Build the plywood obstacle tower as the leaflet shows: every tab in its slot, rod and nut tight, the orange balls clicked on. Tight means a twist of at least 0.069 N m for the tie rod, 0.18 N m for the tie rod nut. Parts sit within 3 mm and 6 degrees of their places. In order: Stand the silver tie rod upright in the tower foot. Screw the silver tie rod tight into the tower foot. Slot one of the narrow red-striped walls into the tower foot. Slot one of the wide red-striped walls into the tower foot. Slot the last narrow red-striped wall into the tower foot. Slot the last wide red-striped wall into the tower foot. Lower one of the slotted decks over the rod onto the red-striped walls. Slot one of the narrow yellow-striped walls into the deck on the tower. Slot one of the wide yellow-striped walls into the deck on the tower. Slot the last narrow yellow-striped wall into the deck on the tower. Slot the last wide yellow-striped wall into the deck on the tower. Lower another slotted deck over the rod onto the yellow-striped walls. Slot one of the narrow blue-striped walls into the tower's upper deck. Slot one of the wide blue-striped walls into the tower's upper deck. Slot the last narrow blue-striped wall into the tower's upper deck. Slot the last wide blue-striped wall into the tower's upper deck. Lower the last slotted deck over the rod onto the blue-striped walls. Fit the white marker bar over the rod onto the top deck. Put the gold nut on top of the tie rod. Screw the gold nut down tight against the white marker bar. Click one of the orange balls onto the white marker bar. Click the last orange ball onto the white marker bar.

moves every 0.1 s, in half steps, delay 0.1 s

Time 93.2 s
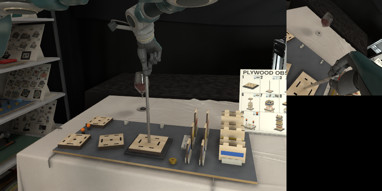C516 R501540467499600499526501597001t512537624i524554626m506552624r490542556l478541551e522477366

R498498499500518500500
R498498499500538500500e504496518
R496498499500548500500
R498498499500546500500t505513496i499494497m499495498r500501499
R498498499500528498500i499494497
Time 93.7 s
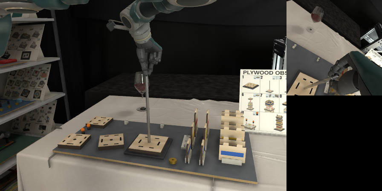C516 R501540467499600500546501589001t511537624i523554625m507552624r490542556l478541551e522477369

hold
R498498499500502500500t508514495m500494497
Rt508516494i498493497
Rt508518494i497492497m500493496
Rt506513496i498493498m499494497
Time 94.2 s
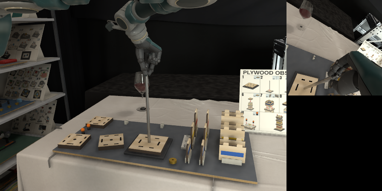C516 R501540467499600500557501582000t511538623i524553625m506552624r490543556l478541551e523477372

Rt502504499i499498499m499498499
Rt500499500i500500499m500501500
Rt500499500i500502500
Rt501498500i500502500m500502500
Rt501498500i500502500m500503500
Rt502495500i500506500m500509500r500499501l500499501
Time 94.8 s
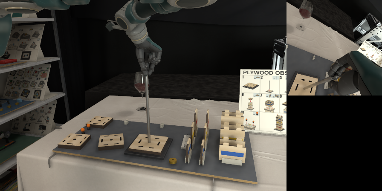C516 R501540467499600500557501582005t510535624i524556625m506553624r490543556l478541551e523477372

Rt503491500i500509500m500511501r500499502l500499504
Rt503494500r500499505l500499503
Rt503497500r500499504l501499506
Rr500499506
Rr500499505l501499504
